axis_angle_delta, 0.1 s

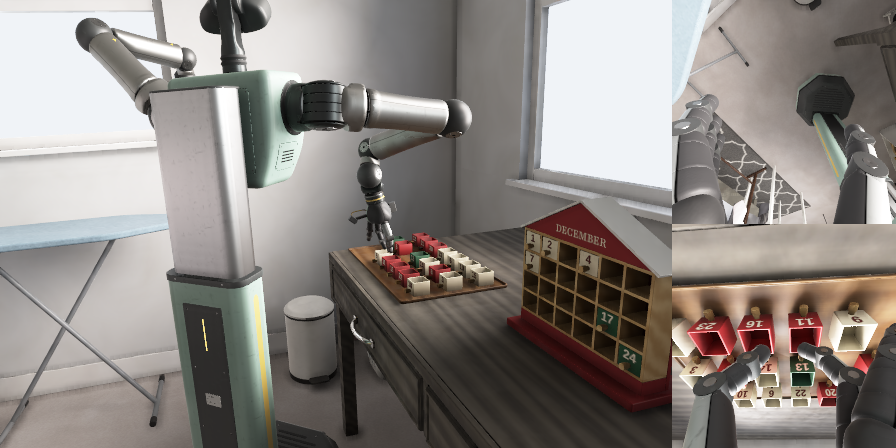R 368 -284 875, 11 -17 -98, 77 64 -2, 28, tips 0 -24 145, 23 101 131, 0 22 147, -23 101 131. L 360 431 1197, 0 0 -100, 0 -100 0, 126, tips 0 76 145, 23 -74 147, 0 -74 147, -23 -74 147. Base. Camera -964 -727 1303, 88 41 -24, 41 -91 -5

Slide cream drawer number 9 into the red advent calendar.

right position: 3.6 4.0 0.0; rotation: 0.21 0.12 -0.97 0.3; gripper: 2.9; thumb: 0.0 0.0 0.0; index: 0.0 0.3 -0.3; middle: 0.0 0.0 0.0; ring: 0.0 0.3 -0.3
left position: 0.0 0.1 -0.1; rotation: -0.95 -0.28 -0.10 0.1
base: 0.0 0.0 0.0
